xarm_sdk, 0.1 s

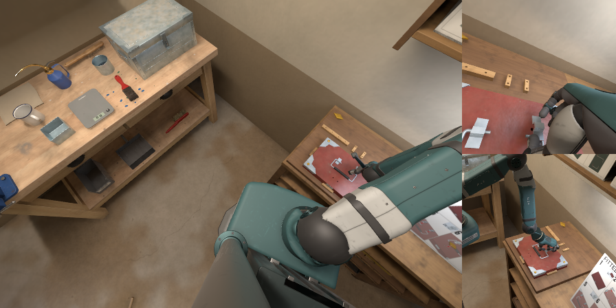R 453 -240 72, 8 16 -98, 67 -74 -7, 20, tips 17 22 107, 17 70 108, 7 44 67. Camera -9 196 907, 33 15 -93, 41 -91 0
arm.set_servo_cartesian([453.1, -240.4, 71.7, -176.1, -9.4, 41.5])
arm.set_gripper_position(176)
arm.move_thumb(16.6, 21.9, 106.6)
arm.move_index(17.3, 69.7, 108.3)
arm.move_middle(6.5, 44.0, 66.6)

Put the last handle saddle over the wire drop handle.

arm.set_servo_cartesian([444.9, -237.9, 67.4, -175.5, -9.1, 41.7])
arm.set_gripper_position(147)
arm.move_thumb(16.5, 23.4, 105.7)
arm.move_index(17.9, 65.5, 106.8)
arm.move_middle(6.5, 44.0, 67.1)
